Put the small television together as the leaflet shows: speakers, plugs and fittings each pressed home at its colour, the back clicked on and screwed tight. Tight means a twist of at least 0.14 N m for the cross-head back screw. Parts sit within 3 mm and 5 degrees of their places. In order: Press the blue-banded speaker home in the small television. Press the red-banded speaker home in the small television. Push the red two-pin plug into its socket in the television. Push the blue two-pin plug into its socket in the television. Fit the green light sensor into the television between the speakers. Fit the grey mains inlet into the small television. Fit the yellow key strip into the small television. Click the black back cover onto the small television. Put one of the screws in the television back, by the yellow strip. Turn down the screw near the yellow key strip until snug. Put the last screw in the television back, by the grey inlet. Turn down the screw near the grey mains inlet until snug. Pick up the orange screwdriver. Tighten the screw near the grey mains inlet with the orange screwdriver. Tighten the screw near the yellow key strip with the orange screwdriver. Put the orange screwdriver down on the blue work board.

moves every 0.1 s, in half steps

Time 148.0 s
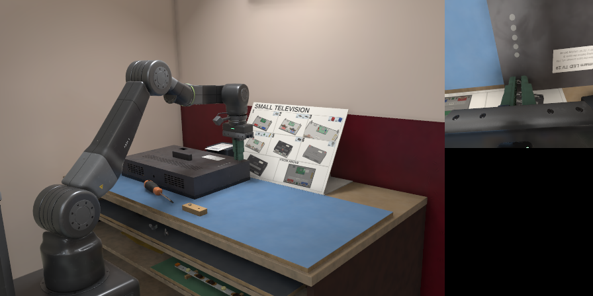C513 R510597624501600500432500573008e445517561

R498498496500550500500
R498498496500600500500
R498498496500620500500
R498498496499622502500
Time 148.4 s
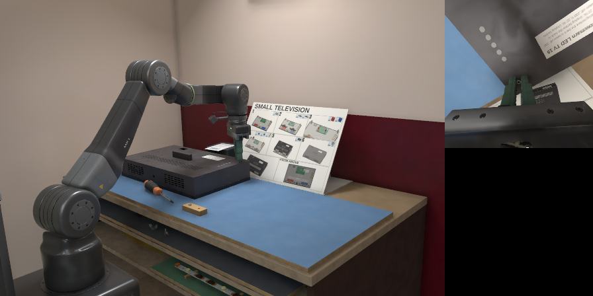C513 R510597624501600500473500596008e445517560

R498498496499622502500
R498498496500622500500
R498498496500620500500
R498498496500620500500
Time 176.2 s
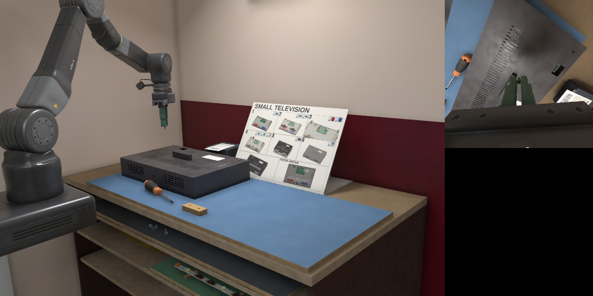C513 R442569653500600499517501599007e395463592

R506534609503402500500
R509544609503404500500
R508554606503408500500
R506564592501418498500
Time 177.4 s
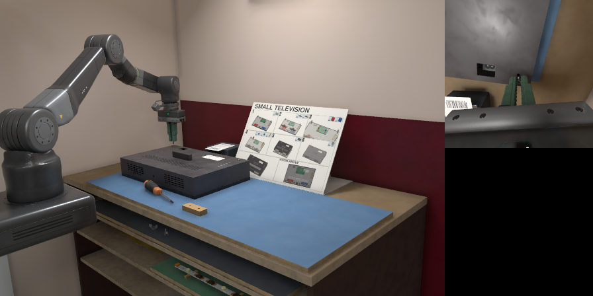C513 R444592692500600500415500553007e400496619

hold
R499496494
R499494494
hold
hold
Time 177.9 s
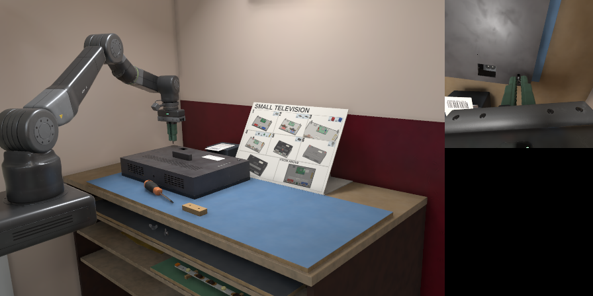C513 R444592692500600500415500553007e400495619

hold
R500502497
R501506496
R501508496
R500510497
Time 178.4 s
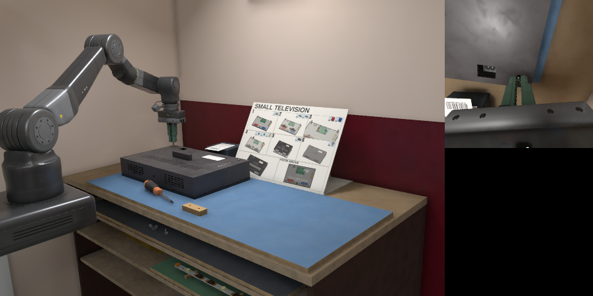C513 R444593692500600500415500553007e400496619

R500512497
R500510497
R501510498501500498500
R501510498
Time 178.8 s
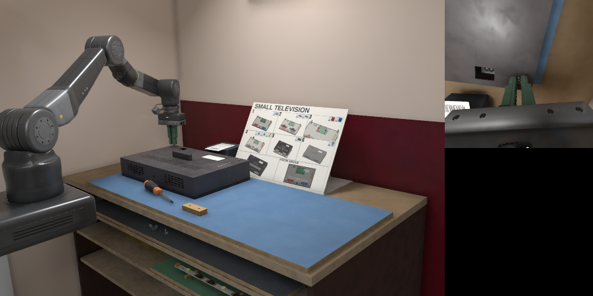C513 R444596692500600500415500553007e400497620

R500510497
R500506497
hold
hold
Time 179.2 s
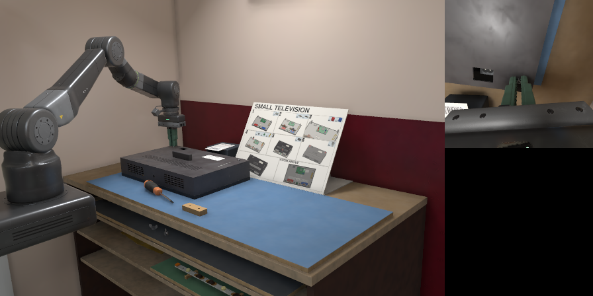C513 R444597692500600500415500553007e400497620

R500502497500550500500
R500502497500600500500
R500502497500620500500
R500502497500622500500
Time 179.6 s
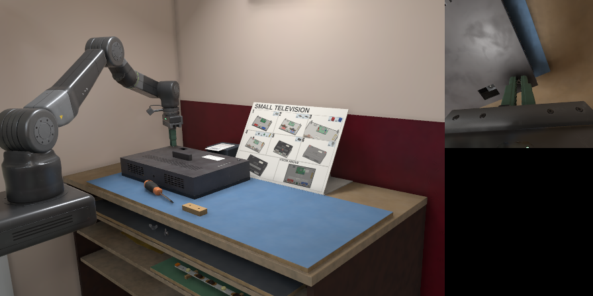C513 R444597692500600500470500595007e400498620

R501502496500622500500
R501502496500620500500
R501502496500620500500
R501502496500622500500
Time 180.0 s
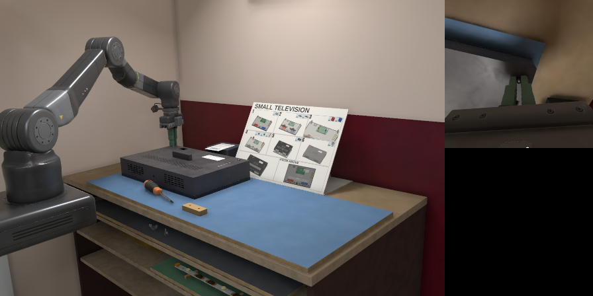C513 R444597692500600500556500583007e400498620

R501500496500622500500
R501500496500622500500
R499500494500622500500
R499500494502622501500
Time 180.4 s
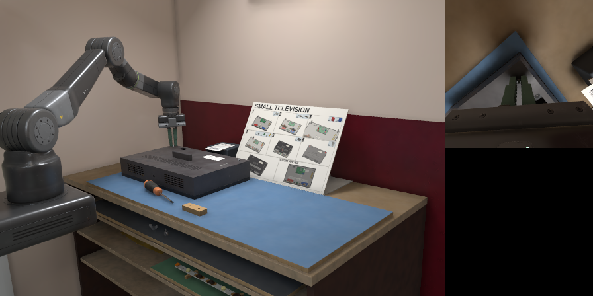C513 R444597692500600500600500507007e400498620

R499500494502620501500
R499500494499620502500
R499500494499622502500
R499500494499622502500
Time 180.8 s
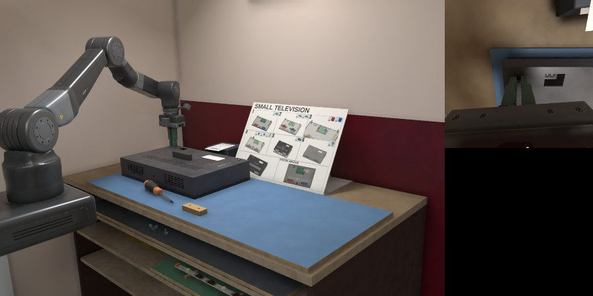C513 R444597692500600500576500435007e400497620

R498500496499622502500
R498500496500622500500
R498500496500620500500
R498500496502620501500
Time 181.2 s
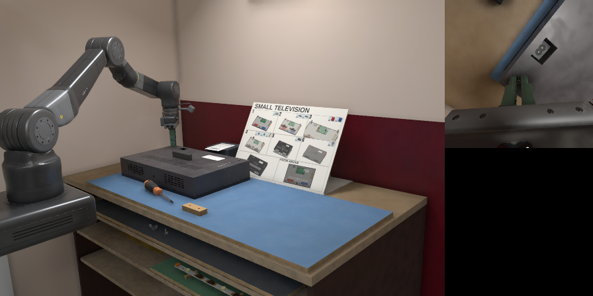C513 R444597692500600500484500401007e400498620

R498500496502620501500
R500498497500620500500
R500498497500620500500
R500498497500620500500
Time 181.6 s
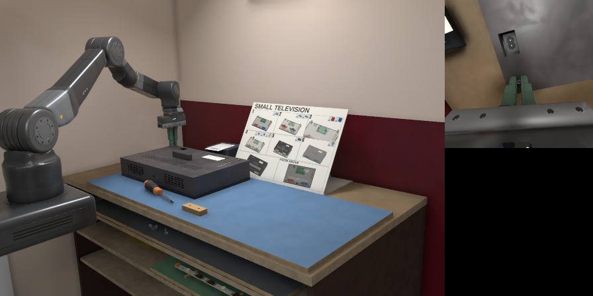C513 R444597692501600500413500451007e400498620

R500498497502620501500
R500498497502612501500
R500498497500572500500
R500498497500526500510
